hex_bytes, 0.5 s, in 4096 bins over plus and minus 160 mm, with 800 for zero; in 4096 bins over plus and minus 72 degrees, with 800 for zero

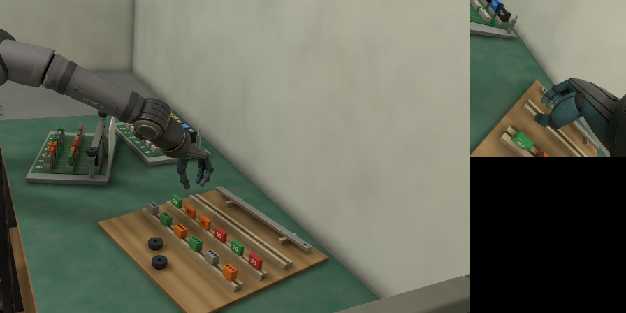R -38 520 1042, 8 100 6, 77 -10 64, 22, tips 13 22 104, 20 57 105, 5 57 105. Base. Camera 590, 4 39 92, 99 -11 0

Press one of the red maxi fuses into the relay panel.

7D87F08077FF804800B9580080080080080080080080080078C265800
